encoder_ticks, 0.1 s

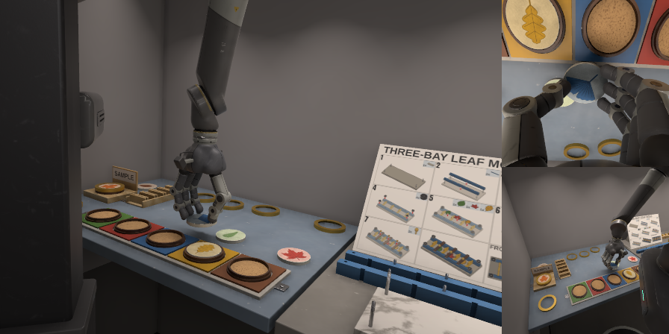R joints 94 49 39 131 -85 33 -42, 266 -325 73, 1 0 -100, 76 66 0, 51, tips 0 -35 175, 30 30 177, 0 39 178, -30 33 177. Torso joints 920. Base. Camera -583 -176 358, 94 -30 -19, -29 -95 7
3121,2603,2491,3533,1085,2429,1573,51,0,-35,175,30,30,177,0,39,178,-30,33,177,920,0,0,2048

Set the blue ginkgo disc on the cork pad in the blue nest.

3110,2583,2482,3600,1018,2401,1484,36,0,-22,172,30,27,176,0,27,176,-30,28,176,921,0,0,2048
